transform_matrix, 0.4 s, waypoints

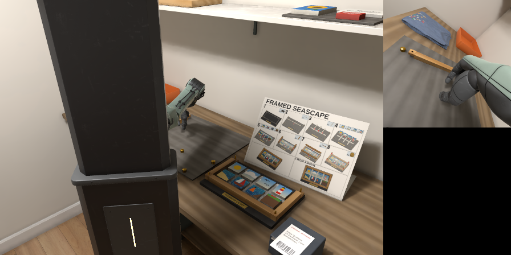R 572 -158 81, -1 -1 -100, 90 44 -1, 16, tips 20 31 149, 20 81 150, 8 52 90, -13 48 79. Base. Camera -776 -137 782, 88 -5 -47, -7 -100 -3
matrix: -0.438 0.899 -0.007 0.572 0.899 0.438 -0.009 -0.158 -0.005 -0.010 -1.000 0.081; gripper: 0.016; thumb: 0.020 0.031 0.149; index: 0.020 0.081 0.150; middle: 0.008 0.052 0.090; ring: -0.013 0.048 0.079
base: 0.000 0.000 0.000

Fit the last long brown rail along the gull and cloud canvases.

matrix: -0.688 0.726 0.000 0.671 0.726 0.688 -0.003 -0.090 -0.003 -0.002 -1.000 0.073; gripper: 0.017; index: 0.021 0.082 0.150
